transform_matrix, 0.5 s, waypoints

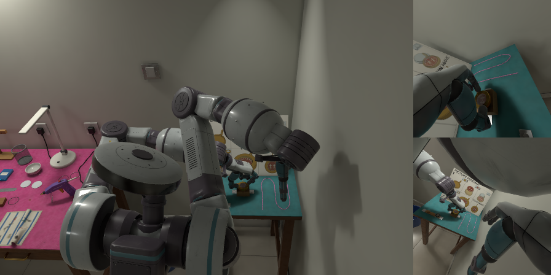R 330 -387 382, 0 0 -100, 100 0 0, 119, tips 21 -14 152, 30 130 154, 6 130 155. L 614 -219 41, 1 2 -100, -48 88 1, 25, tips 23 -27 134, 25 -89 135, 9 -55 80. Base. Camera -445 -343 1145, 77 20 -60, 20 -98 -8
right matrix: -0.001 1.000 -0.002 0.330 1.000 0.001 0.002 -0.387 0.002 -0.002 -1.000 0.382; gripper: 0.119; thumb: 0.021 -0.014 0.152; index: 0.030 0.130 0.154; middle: 0.006 0.130 0.155
left matrix: -0.878 -0.479 0.013 0.614 -0.479 0.878 0.017 -0.219 -0.020 0.009 -1.000 0.041; gripper: 0.025; thumb: 0.023 -0.027 0.134; index: 0.025 -0.089 0.135; middle: 0.009 -0.055 0.080
base: 0.000 0.000 0.000

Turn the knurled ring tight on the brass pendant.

left matrix: -0.989 0.149 0.006 0.612 0.149 0.989 0.003 -0.220 -0.005 0.004 -1.000 0.040; gripper: 0.010; thumb: 0.024 -0.031 0.132; index: 0.026 -0.083 0.133; middle: 0.009 -0.056 0.079
base: 0.000 0.000 0.001
